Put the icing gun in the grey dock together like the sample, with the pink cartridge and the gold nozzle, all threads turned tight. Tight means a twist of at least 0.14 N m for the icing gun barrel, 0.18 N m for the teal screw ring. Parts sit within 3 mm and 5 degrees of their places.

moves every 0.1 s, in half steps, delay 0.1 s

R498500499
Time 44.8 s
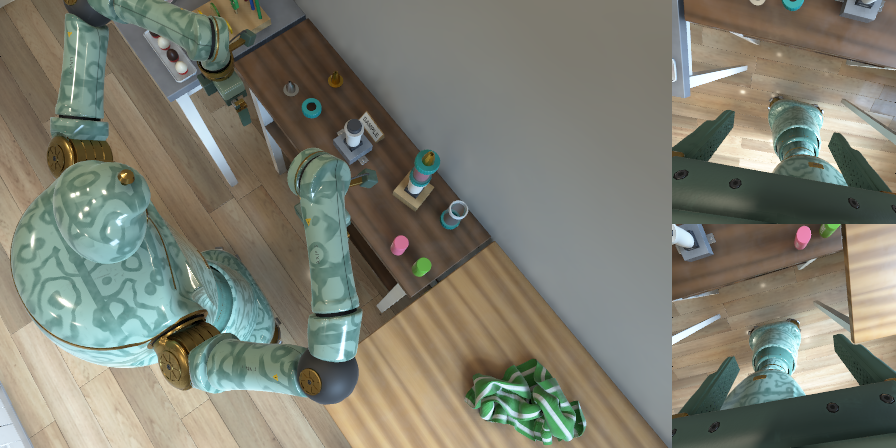C573 R491713319500600499556499417110e495681250 L439730392500600500557500418110e376689424

B501499501
L498498499 B504497505
B507495509
B511493514
B514490518
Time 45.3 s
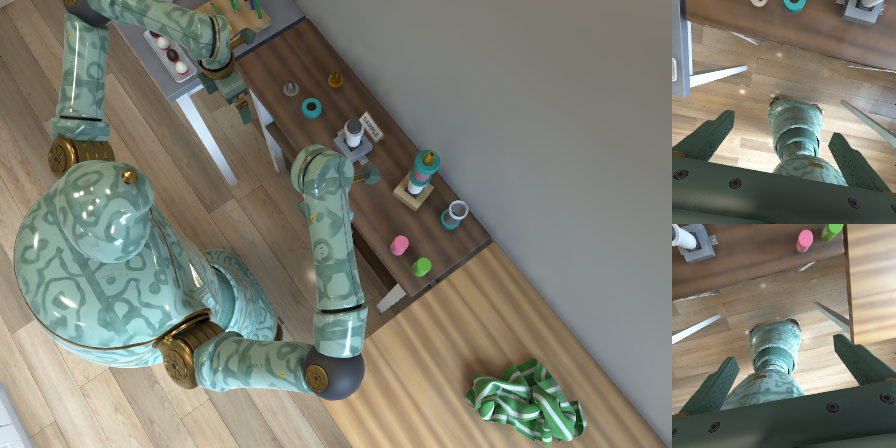C573 R493713321500600499558499418110e497681252 L440730393500600500558500419110e376689424

B518488522
B520487525
R500498500 B523485528
B524484529
B525483531
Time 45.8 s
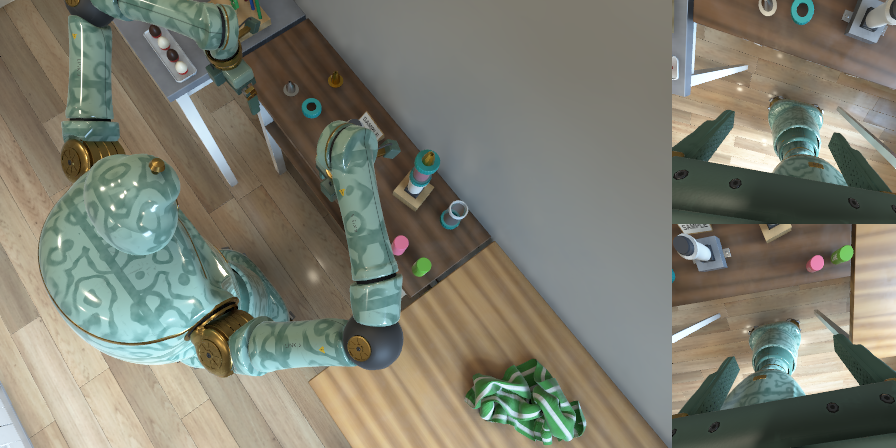C573 R501713330500600499564499423110e512681262 L443730398500600500564500424110e377689423

B525483532
B525483531
B525484530
B524484529
B521485527
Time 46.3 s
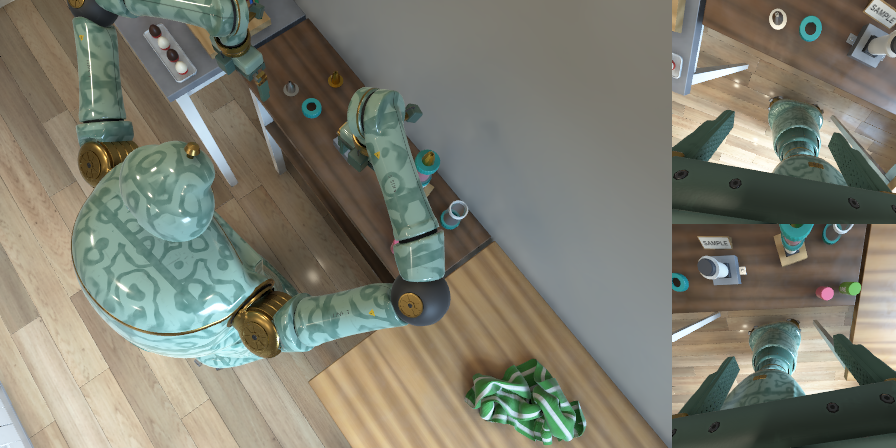C573 R514713346500600499573499432110e531681279 L447730406500600500574500432110e378689423

B519487524
B517489521
B513491517
B510493512
B506496507
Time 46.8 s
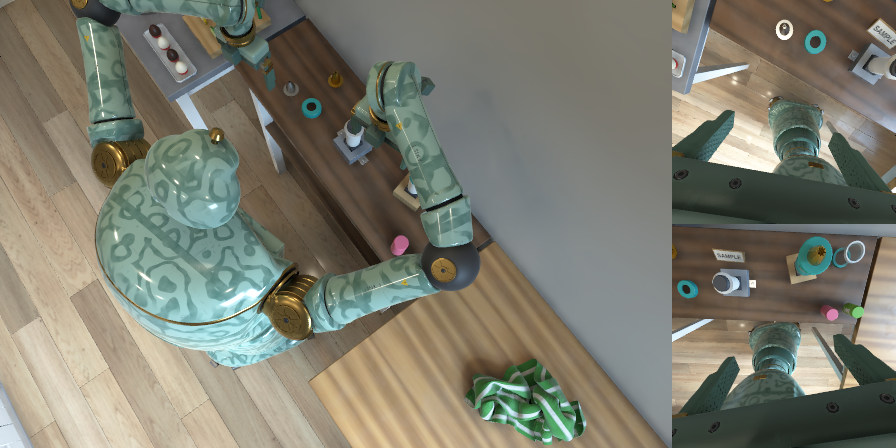C573 R520713357500600499579499438110e543681292 L449730412500600499579500438110e379689423

hold
hold
hold
hold
hold
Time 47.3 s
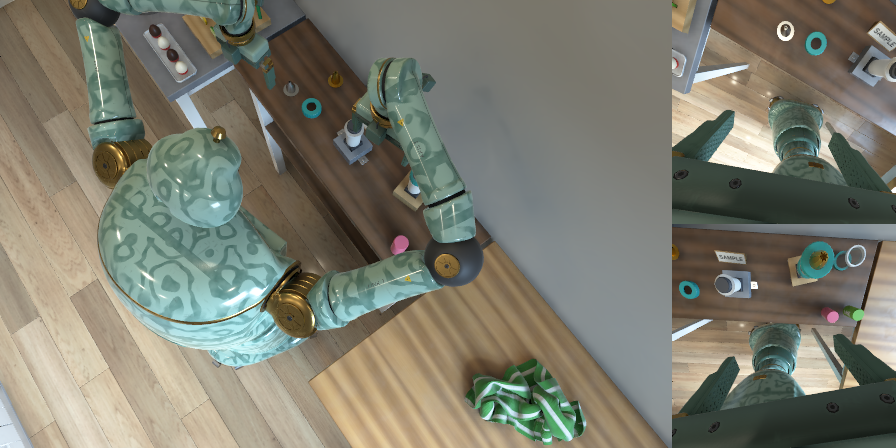C573 R520713358500600499579499439110e545681294 L449730412500600500579500439110e379689423

R502510491500502500462 L498512506500500500460
R505524478500504500500 L494530513500502500460
R520546464500508500500 L492556525500504500460
R535562456500512500500 L490576536500506500485
R550572453500516500500 L488590542500506500500
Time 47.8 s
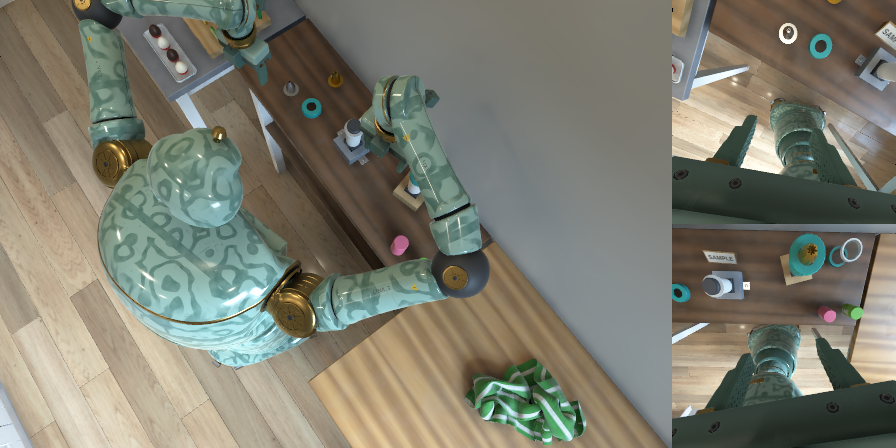C573 R524720353500600499576499435072e548684290 L448739416500600500578500437056e378693425

R560572457500516500500 L485592542501506498500
R566572462500516500500 L485594540501506498500
R570570467500516500500 L489588535502506501500
R574568474500516500500 L492566525502506501500
R579568478498514499500 L496542515
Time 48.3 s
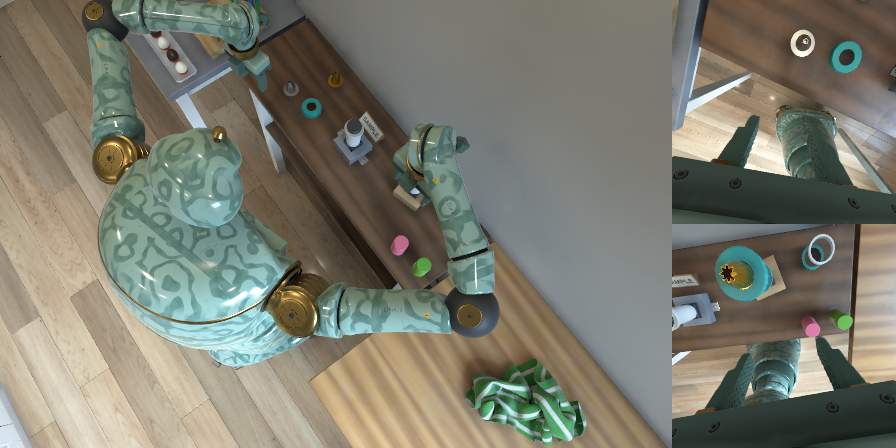C573 R541740343499600500566500425072e556699275 L445763427499600500574500433056e373710429

R581568482500516497500 L498518506
R580568489501516498500 L499504502
R579568496500516500500
R578568503500516500500
R573566509501514498500
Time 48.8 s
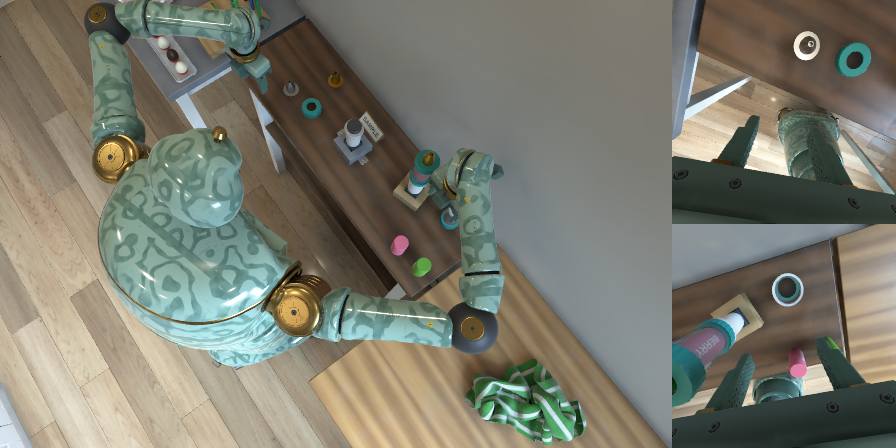C573 R562758340499600499554500416072e558709268 L444767428500600500574500432056e372714430

R567562517500514497500
R548548517500510497500
R528530516501506498500
R514512509
hold
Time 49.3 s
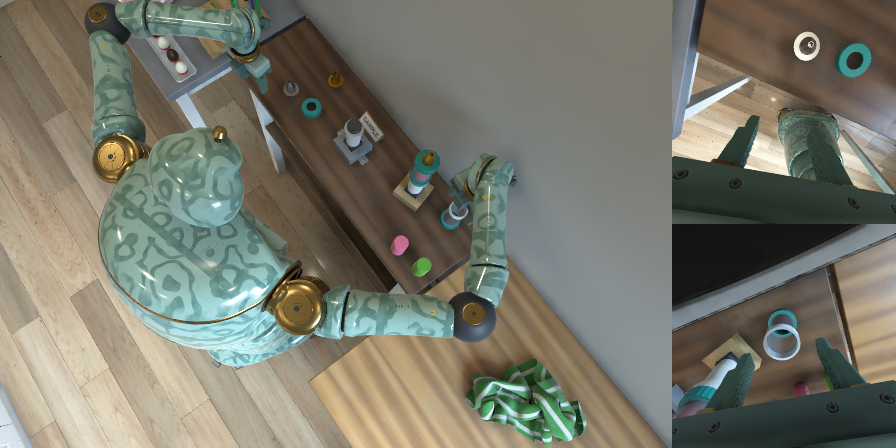C573 R575772344499600500546500411072e559714273 L444767428500600500574500432056e372714430

hold
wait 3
R497498500
hold
hold
hold
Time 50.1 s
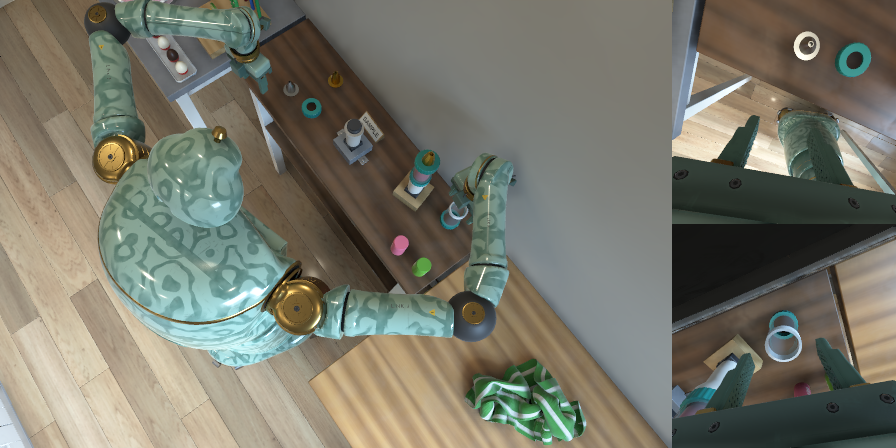C573 R575771344500600500546500411072e560714273 L444767428500600500574500432056e372714430

R500516500
R500534500
R500552500
R500556500
R500540500
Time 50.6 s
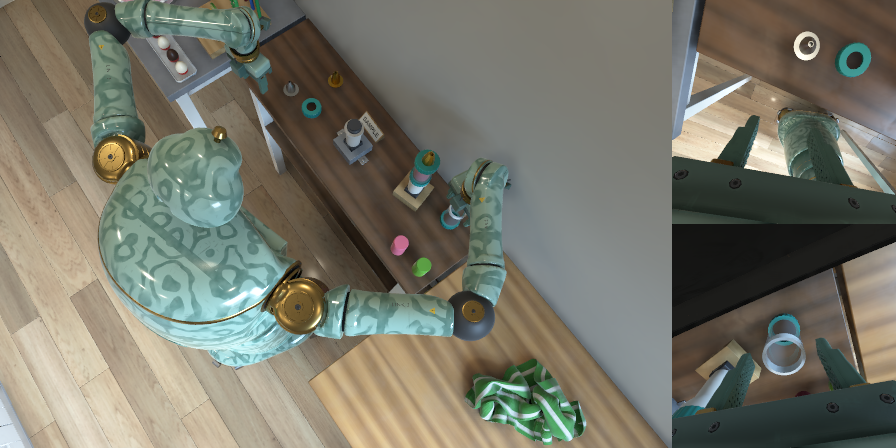C573 R575780344500600500546500411072e560717274 L444767428500600500574500432056e372714430

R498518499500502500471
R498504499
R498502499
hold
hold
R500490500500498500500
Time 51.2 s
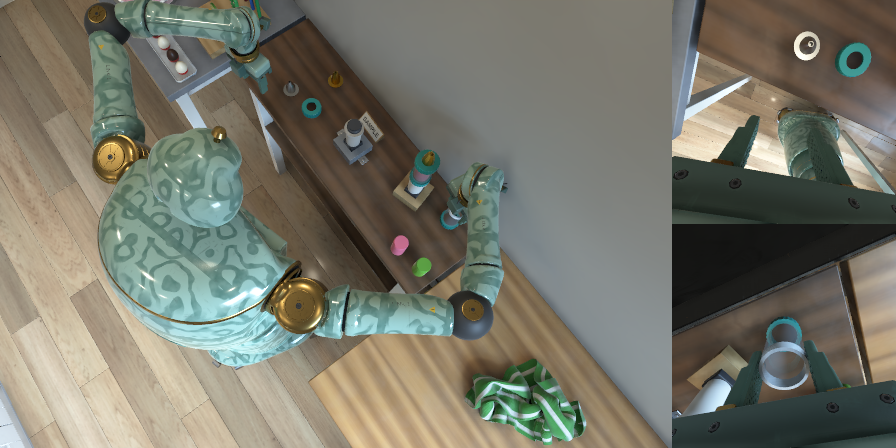C573 R575784344500600500545500411046e560720274 L444767428500600500574500432056e372714430

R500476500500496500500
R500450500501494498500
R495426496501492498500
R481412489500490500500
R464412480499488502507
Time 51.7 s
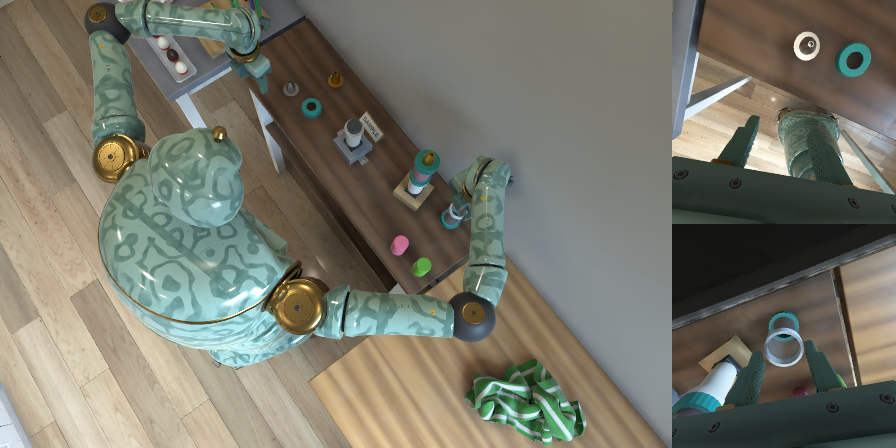C573 R575772344500600500550500413046e560716273 L444767428500600500574500432056e372714430

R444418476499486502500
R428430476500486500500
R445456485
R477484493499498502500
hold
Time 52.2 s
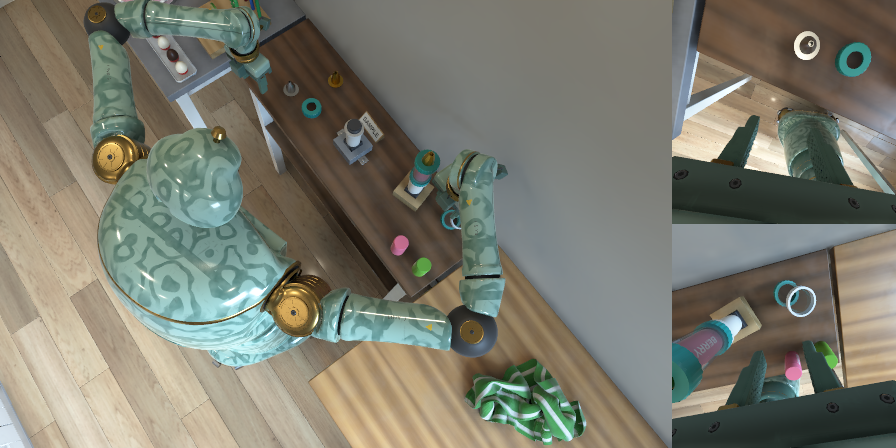C573 R562755339501600501558500419043e558709267 L444767428500600500574500432056e373714430

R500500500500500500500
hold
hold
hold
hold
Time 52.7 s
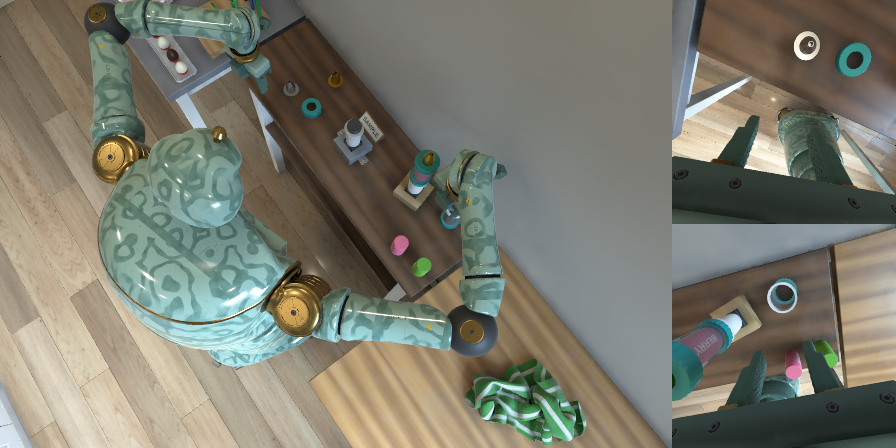C573 R562755339501600500558500419043e558709267 L444767428500600500574500432056e372714430

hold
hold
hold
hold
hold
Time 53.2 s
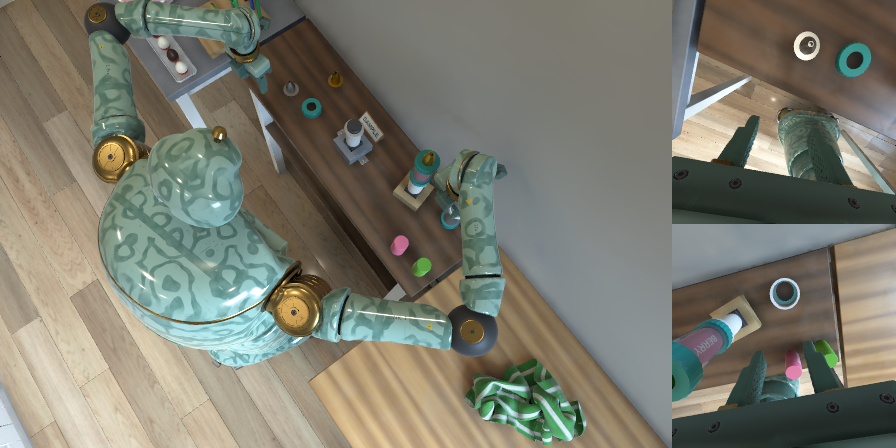C573 R562755339501600500558500419043e558709267 L444767428500600500574500432056e372714430

R507506501500502500529
R517518504500506500500
R532532511500512500500
R545544517500514500500
R550550519500516500500
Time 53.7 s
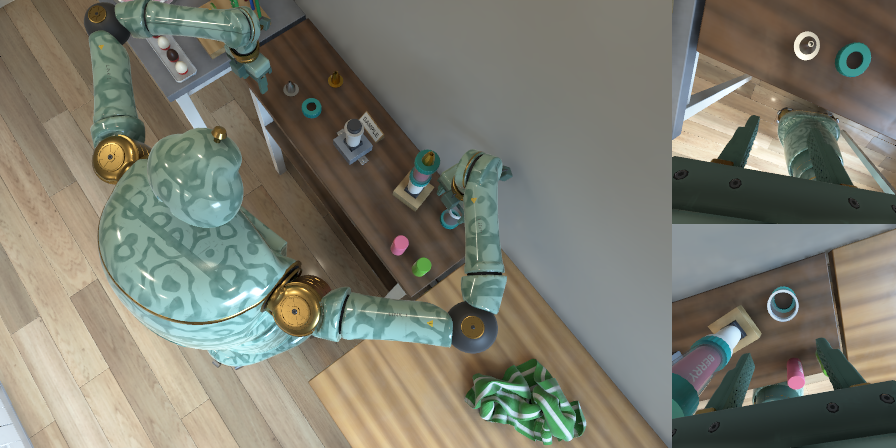C573 R567760341500600500553500415072e558710268 L444767428500600500574500432056e372714430

R545550517500516500500
R532540511500514500500
R516528506
R506514502501504498500
hold
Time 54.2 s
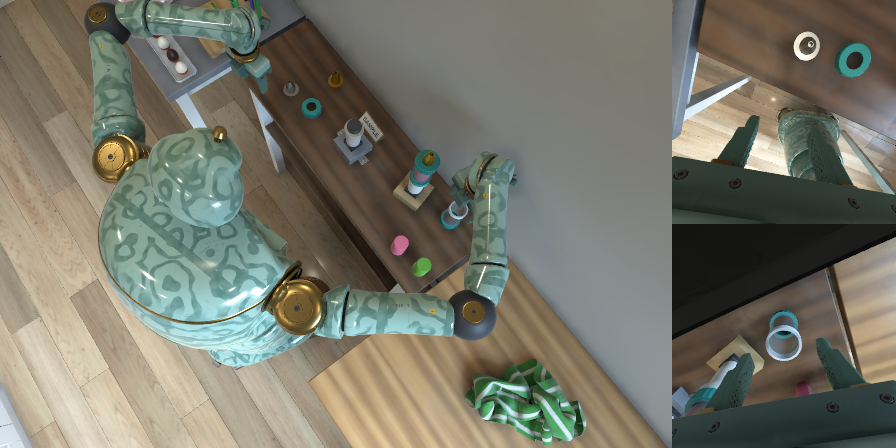C573 R576771344500600499544500410072e560714274 L444767428500600500574500432056e372714430

hold
R498514499
R498534499
R498554499
R498558499
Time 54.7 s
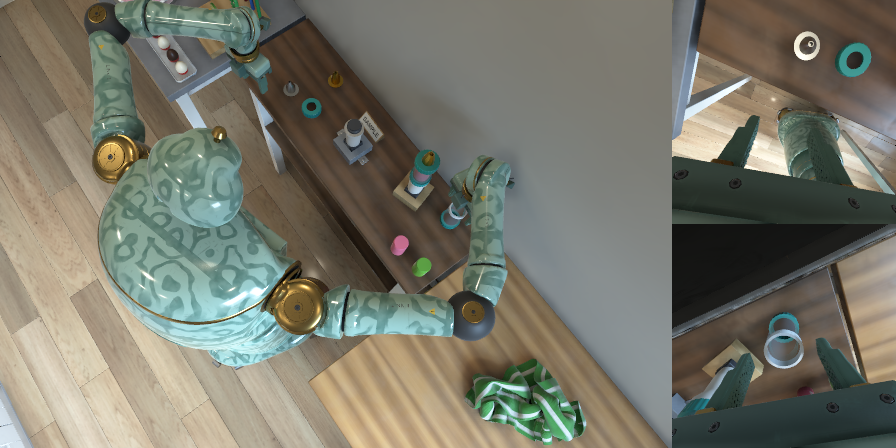C573 R576776344500600500543500410072e560716274 L444767428500600500574500432056e372714430

R498540499
R498518499500500500471
hold
R500502500
hold
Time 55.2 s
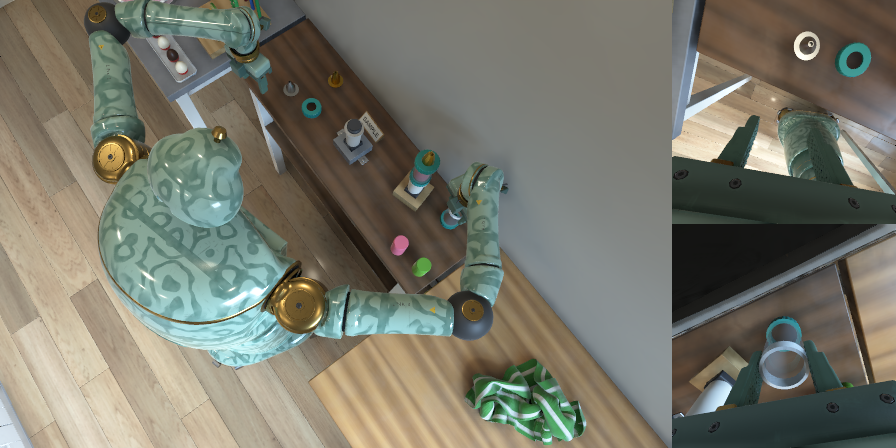C573 R575784344500600500543500410046e560720274 L444767428500600500574500432056e372714430

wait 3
R500490500500498500500
R500476500500496500500
R498450499503494500500
R494428498503492500500
R481414489500490500500
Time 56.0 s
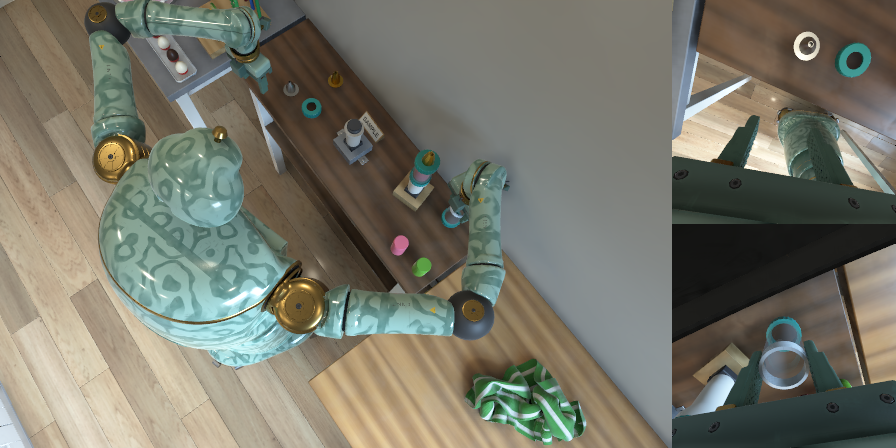C573 R576779344500600500545500411046e560718273 L444767428499600500574500432056e372714430

R464410480497488500500
R444418476500488500500
R427428478500488500500
R415438483499486502500
R407446495499486502500
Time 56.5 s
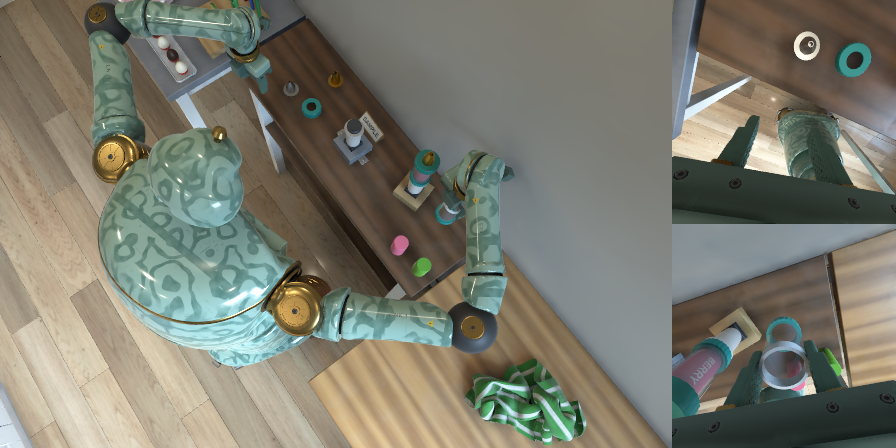C573 R564757340501600501554500416046e558710268 L444767428499600500574500432056e372714430

R404454511499488502500
R407458526499488502500
R409464543500488500500
R413472557502488501500
R419480568500486503500
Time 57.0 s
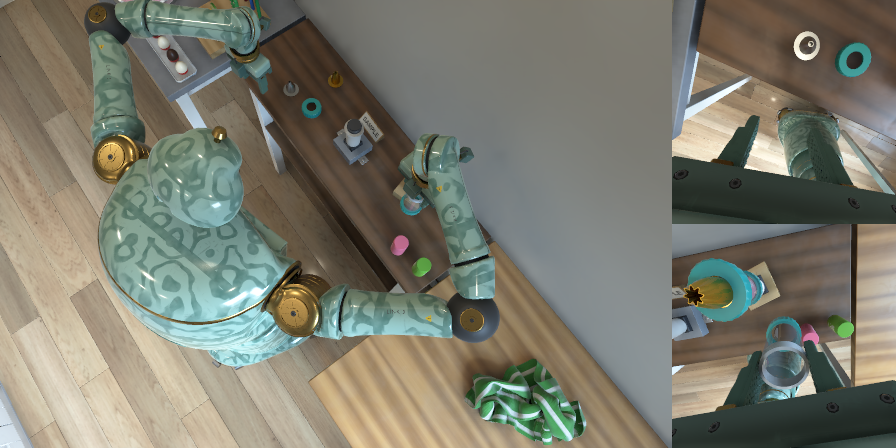C573 R541745344501600500564499423046e557703275 L444767428499600500574501432056e373714430

R426484579500486503500
R435490586500486500500
R441494592500488500500
R448500595502488501500
R454504598502488501500
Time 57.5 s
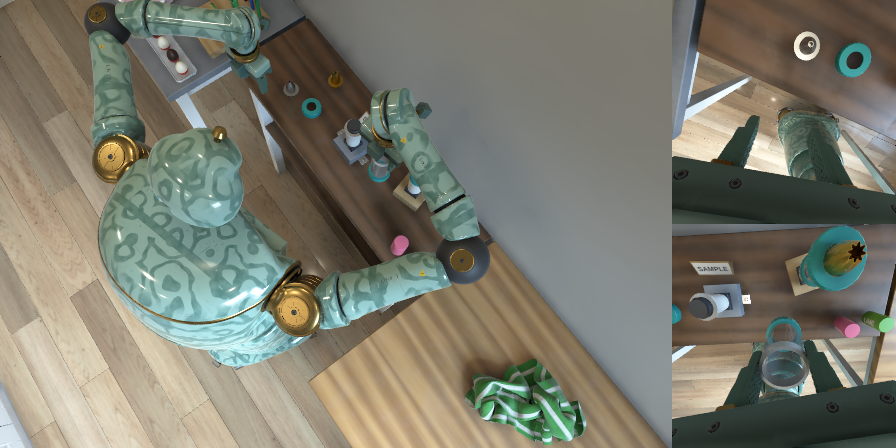C573 R522741364501600499573499431046e552697300 L444767428499600500574501432056e373714430

R459510599502486501500
R461514598503486500500
R469518589503488500500
R475518579502490501500
R483514557502494501500
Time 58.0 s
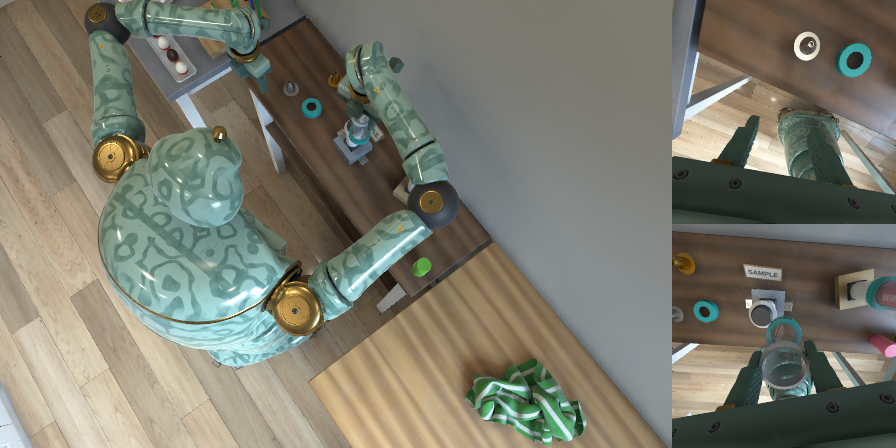C573 R512744390500600499580499440046e540697323 L444767428499600500574501432056e373714430

R490510533501496498500
R496506515
hold
R500500500502500501500
hold
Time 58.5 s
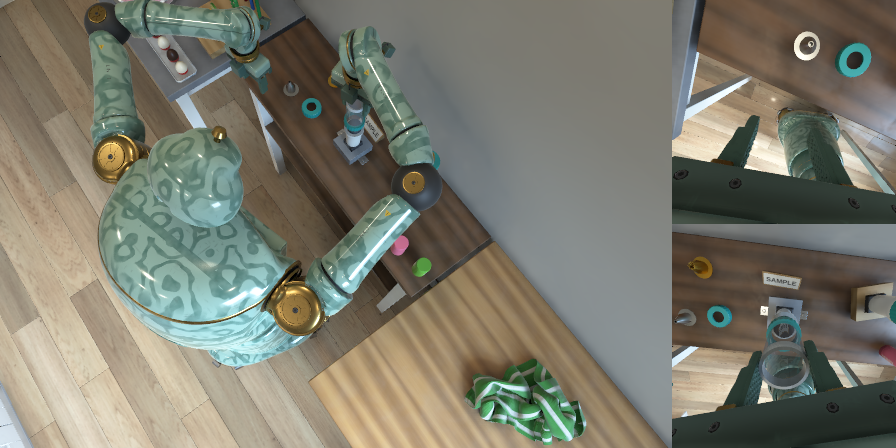C573 R509746398501600500582499443046e535698331 L444767428500600500574500432056e373714430

R500500500
R500508500
R500516500
R501516498
R500512497
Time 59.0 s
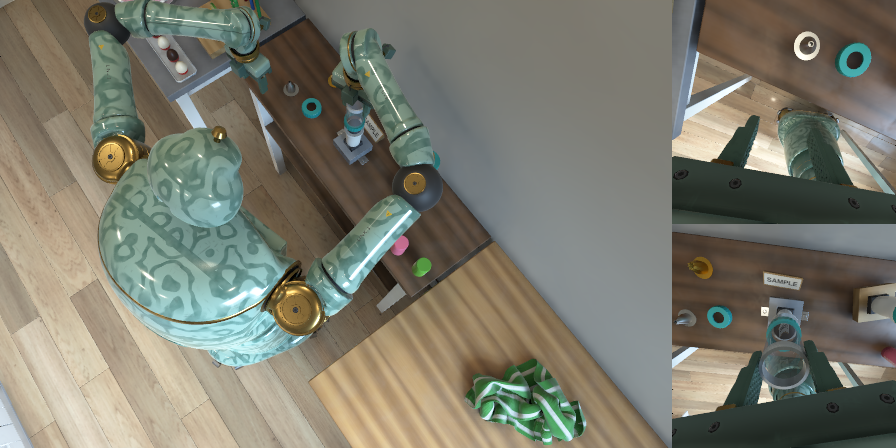C573 R509748398500600500583500444046e535699331 L444767428500600500574500432056e372714430

R498510499
R498512499
R500512500
R501510498
R500506497
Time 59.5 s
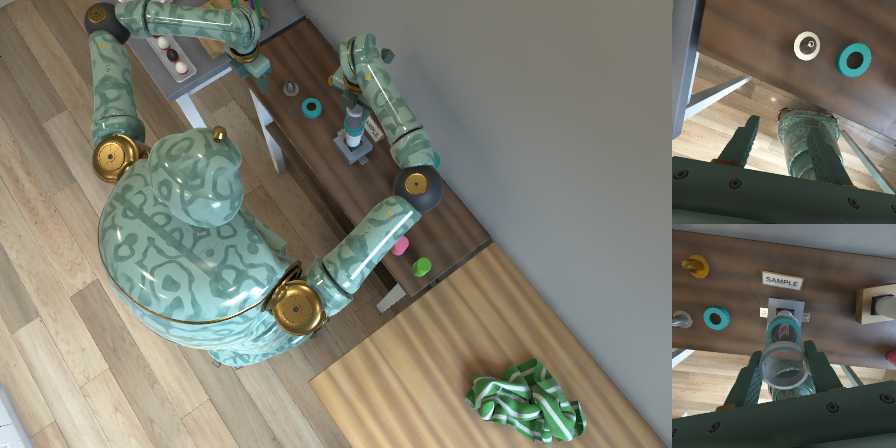C573 R510752398500600500583500444046e536701331 L444767428500600500574500432056e372714430

hold
hold
R500502500
R500502500500508500500
R500504500500544500500
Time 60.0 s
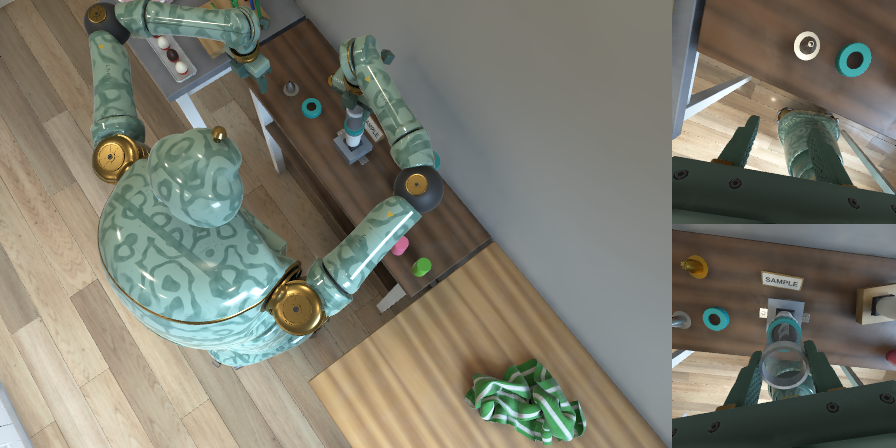C573 R509752398500600500582500443046e536701331 L444767428500600500574500432056e372714430

R500504500500584500500
R501504498502604501500
R501504498502608501500
R500504500500610503500
R500504500500612503500e506522502
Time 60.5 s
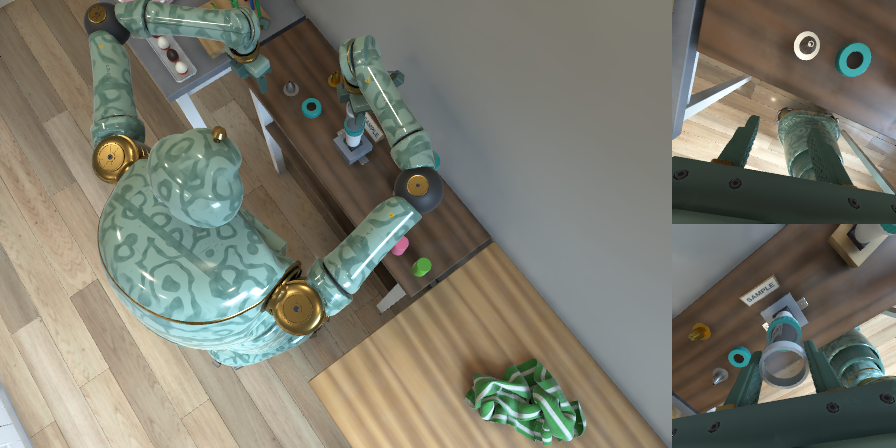C573 R510752398501600500516500401046e537703331 L444767428500600500574500432056e372714430

R500504500502610501500
R501504498500610500500
R500504500500608500500
R500504500502610501500
R500504500502610501500e505526504
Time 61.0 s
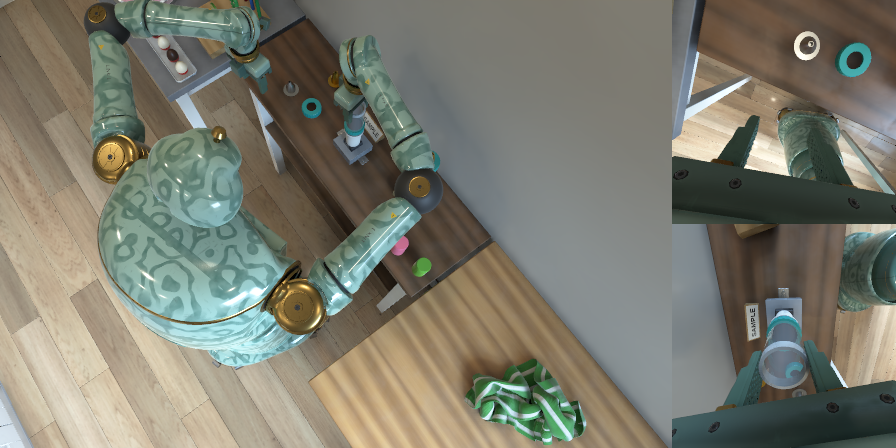C573 R509753398500600500425500434046e537707332 L444767428500600500574500432056e372714430

R500504500500608500500
R500504500500610500500
R500504497500610500500
R500504497500610500500
R500504500500610500500e499532507
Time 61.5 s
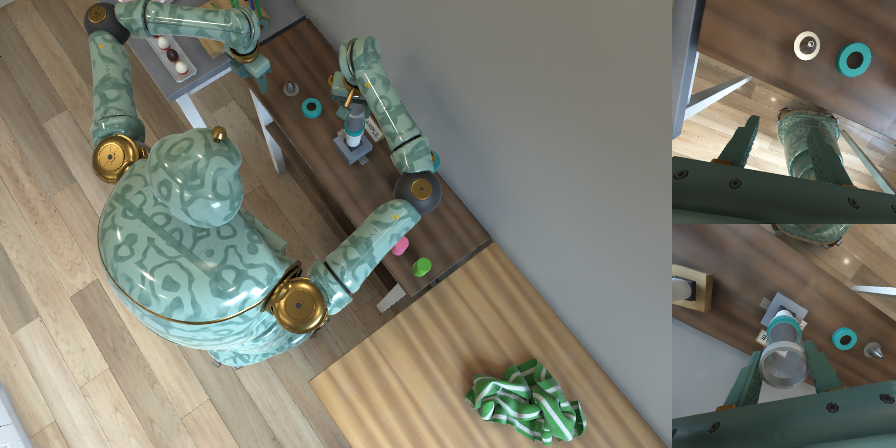C573 R509753398500600500402500517046e538712333 L444767428500600500574500432056e372714430

R500504500500610500500
R500504500502610501500
R498504499502610501500e500512503
R498504499500608503500e501502498
R500504500500608503500
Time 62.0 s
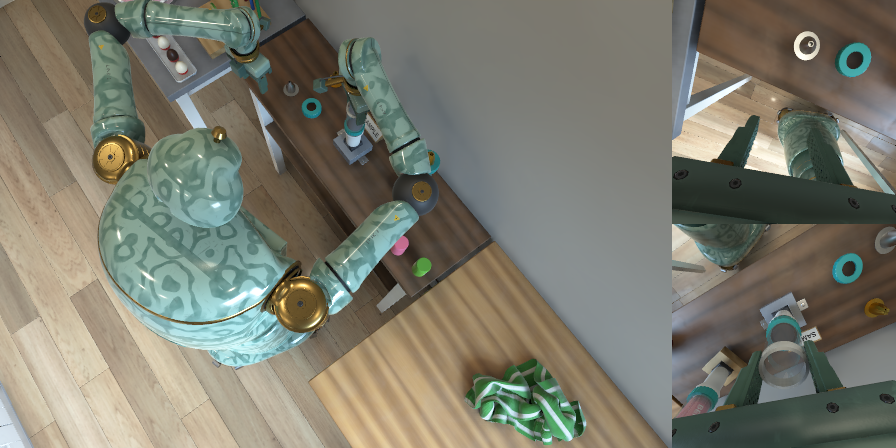C573 R509753398501600500472500596046e538717334 L444767428500600500574500432056e372714430

R500504500500610500500e500506500
R500506500500610500500e501500498
R500506500502608501500
R500504500502610501500e503504497
R500506500500610500500
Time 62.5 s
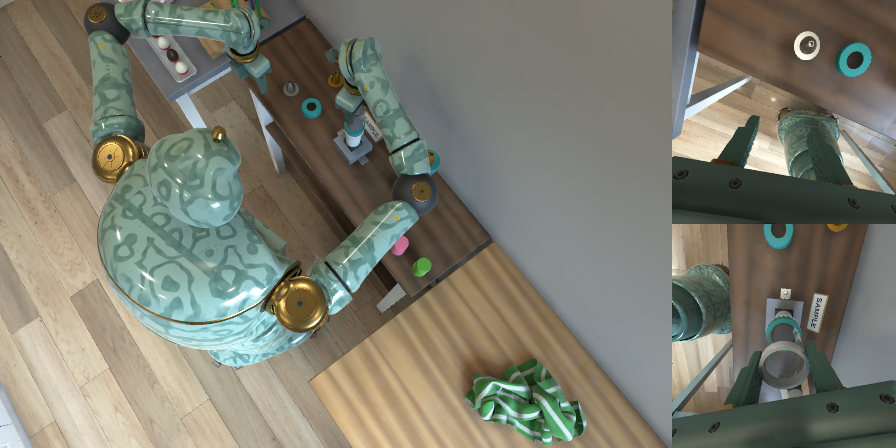C573 R509753398500600500566500575046e538717334 L444767428500600500574500432056e373714430

R500506500500608500500
R501506498500602500500
R501504498500564500500
R500504500500526500500
hold
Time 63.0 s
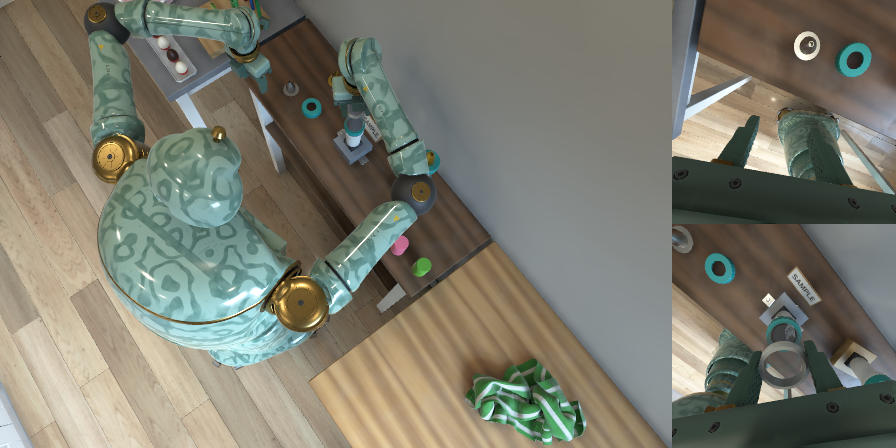C573 R509753398500600500600500508046e537720335 L444767428500600500574500432056e372713430

hold
R501504498500454500514
R501504498500410500500
R498500499500394500500
R498498499500392500500
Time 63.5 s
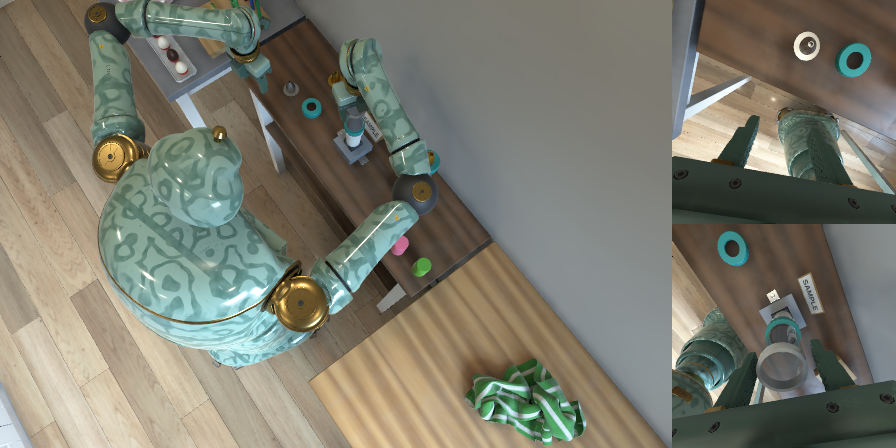C573 R510754398500600500588500547060e538718334 L444767428499600500574500432056e373713430

R498498499500392500500
R500498500501392498500
R500498500501394498500
R498498499500392500500e501488496
R498498499500392500500
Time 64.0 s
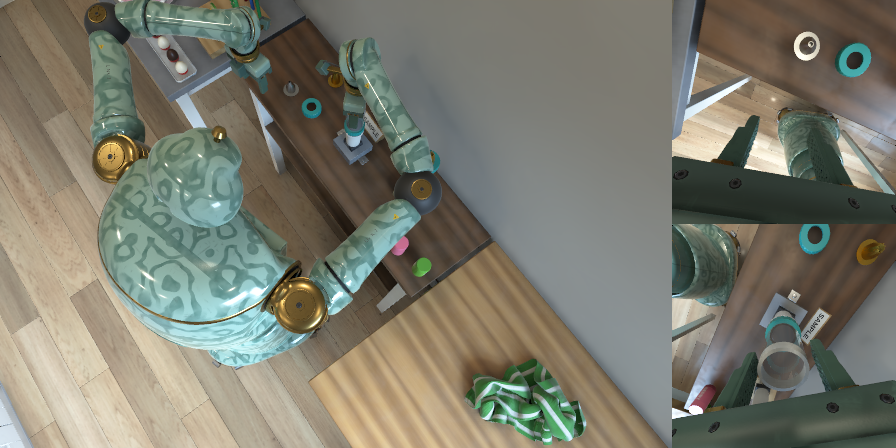C573 R510754398500600500519500598060e538712333 L444767428500600500574500432056e372713430

R500500500500392500500
R500498500500392500500
R498498499500392500500
R500498497501392498500
R501498498501392498500
